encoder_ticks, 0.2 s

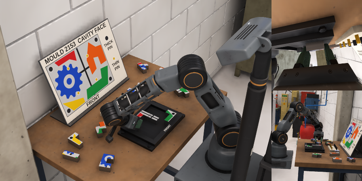R joints -37 24 104 -35 83 -39, 418 136 53, 0 -70 -71, 100 0 0, 43. Torso joints 384. Base. Camera -335 1098 1165, 48 -63 -62, -80 -60 -2
1629,2324,3237,1655,2996,1604,43,384,0,0,2048

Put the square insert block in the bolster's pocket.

1627,2329,3235,1656,2993,1608,32,385,0,0,2048
